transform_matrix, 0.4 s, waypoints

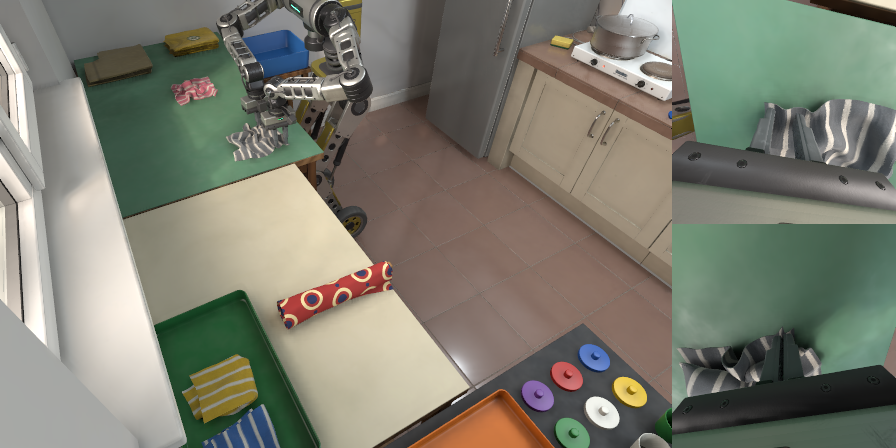R 346 143 14, 0 0 -100, -99 -12 0, 2. L 323 279 14, 0 0 -100, 100 -4 0, 24. Base. Camera 765 1511 919, -33 -61 -72, -88 48 0
right matrix: 0.118 -0.993 -0.002 0.346 -0.993 -0.118 0.004 0.143 -0.004 0.001 -1.000 0.014; gripper: 0.002
left matrix: 0.038 0.999 0.003 0.323 0.999 -0.038 -0.001 0.279 -0.001 0.003 -1.000 0.014; gripper: 0.024
base: 0.000 0.000 0.000

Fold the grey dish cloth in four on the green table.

right matrix: 0.117 -0.993 0.003 0.346 -0.993 -0.117 0.003 0.143 -0.003 -0.003 -1.000 0.012; gripper: 0.005
left matrix: 0.038 0.999 -0.001 0.322 0.999 -0.038 0.000 0.283 0.000 -0.001 -1.000 0.012; gripper: 0.018
